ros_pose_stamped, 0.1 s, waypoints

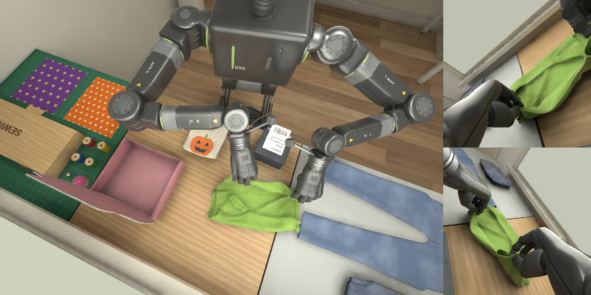R 436 44 116, 7 3 -100, 91 41 7, 0, tips 16 49 120, 25 56 125, 3 55 124, -13 52 122, -28 53 109. L 456 229 51, 17 -2 -98, -98 10 -17, 0, tips 15 -55 118, 22 -58 127, 4 -47 122, -13 -48 122, -27 -50 110. Base. Camera 613 -1 779, -36 -8 -93, -19 98 -1
right_pose: {position: {x: 0.4359, y: 0.0437, z: 0.1159}, orientation: {x: 0.541, y: 0.840, z: 0.030, w: 0.021}}
right_gripper: {position: 0.0000}
right_thumb: {thumb_x: 0.0158, thumb_y: 0.0485, thumb_z: 0.1201}
right_index: {index_x: 0.0254, index_y: 0.0564, index_z: 0.1248}
right_middle: {middle_x: 0.0033, middle_y: 0.0551, middle_z: 0.1242}
right_ring: {ring_x: -0.0129, ring_y: 0.0515, ring_z: 0.1219}
right_little: {little_x: -0.0279, little_y: 0.0532, little_z: 0.1094}
left_pose: {position: {x: 0.4564, y: 0.2293, z: 0.0507}, orientation: {x: -0.668, y: 0.739, z: -0.066, w: 0.057}}
left_gripper: {position: 0.0000}
left_thumb: {thumb_x: 0.0149, thumb_y: -0.0554, thumb_z: 0.1184}
left_index: {index_x: 0.0222, index_y: -0.0582, index_z: 0.1268}
left_middle: {middle_x: 0.0040, middle_y: -0.0473, middle_z: 0.1222}
left_ring: {ring_x: -0.0126, ring_y: -0.0482, ring_z: 0.1221}
left_little: {little_x: -0.0271, little_y: -0.0502, little_z: 0.1096}
base: {forward: 0.0000, left: 0.0000, turn_left: 0.000}

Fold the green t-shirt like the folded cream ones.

right_pose: {position: {x: 0.4409, y: 0.0416, z: 0.1149}, orientation: {x: 0.540, y: 0.841, z: 0.033, w: 0.026}}
right_thumb: {thumb_x: 0.0190, thumb_y: 0.0701, thumb_z: 0.1075}
right_index: {index_x: 0.0196, index_y: 0.0394, index_z: 0.1166}
right_middle: {middle_x: 0.0042, middle_y: 0.0484, middle_z: 0.1208}
right_ring: {ring_x: -0.0129, ring_y: 0.0518, ring_z: 0.1218}
right_little: {little_x: -0.0278, little_y: 0.0536, little_z: 0.1094}
left_pose: {position: {x: 0.4574, y: 0.2312, z: 0.0504}, orientation: {x: -0.664, y: 0.742, z: -0.066, w: 0.062}}
left_thumb: {thumb_x: 0.0194, thumb_y: -0.0727, thumb_z: 0.1076}
left_index: {index_x: 0.0198, index_y: -0.0334, index_z: 0.1157}
left_middle: {middle_x: 0.0042, middle_y: -0.0445, middle_z: 0.1209}
left_ring: {ring_x: -0.0126, ring_y: -0.0490, ring_z: 0.1220}
left_little: {little_x: -0.0271, little_y: -0.0501, little_z: 0.1096}
base: {forward: -0.0001, left: 0.0000, turn_left: 0.000}
